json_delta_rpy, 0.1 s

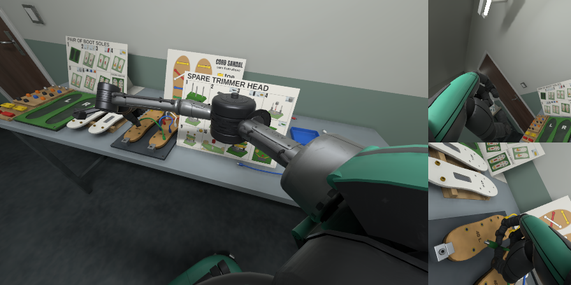R 687 -42 84, 9 -27 -96, 98 -14 13, 0, tips 19 37 106, 24 52 108, 6 45 62, -11 42 56, -22 42 51. L 476 232 586, 76 0 -66, -66 0 -76, 15, tips 17 -25 107, 17 -68 108, 7 -43 75, -10 -40 66, -21 -39 60. Base. Head -30 38. Camera 126 -43 456, 60 -40 -70, -50 -86 6

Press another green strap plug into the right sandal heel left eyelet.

{"right": {"position": {"x": -3.6, "y": -3.7, "z": 1.8}, "rotation": {"roll": -3.6, "pitch": -0.1, "yaw": 1.2}}}
